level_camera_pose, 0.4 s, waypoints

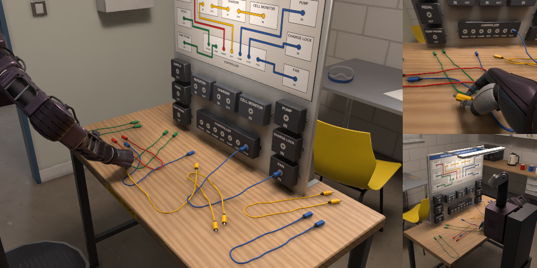R -284 732 1228, -18 77 61, 97 3 25, 2, tips 14 29 104, 13 49 105, 6 38 53, -8 36 47, -19 35 42. Base. Camera 1568, 0 45 89, 100 0 0
R429683557482577561597503525002t500500500i500500500m500500500r500500500l500500500 B500500500

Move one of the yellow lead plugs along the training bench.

R424688555481576562596500529000t501511496i502490496m500499501r500501499
